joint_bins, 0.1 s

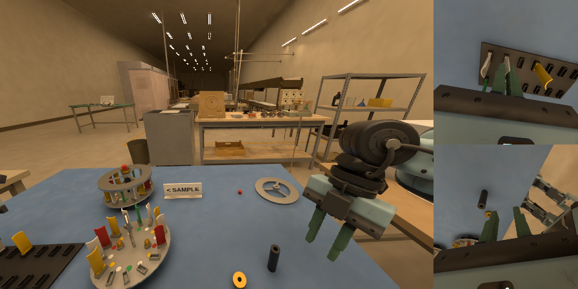R joints 135 57 -83 117 -62 94 -56, 413 -217 155, -12 24 -96, -87 -49 -1, 28. L joints 133 70 -98 72 -87 94 1, 521 578 67, 0 0 -100, 0 -100 0, 5. Torso joints 343. Base. Camera 228 -4 433, 94 -4 -35, -5 -100 0

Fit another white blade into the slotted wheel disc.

128 128 128 128 128 128 128 66 129 128 129 128 128 130 128 0 128 128 128 128
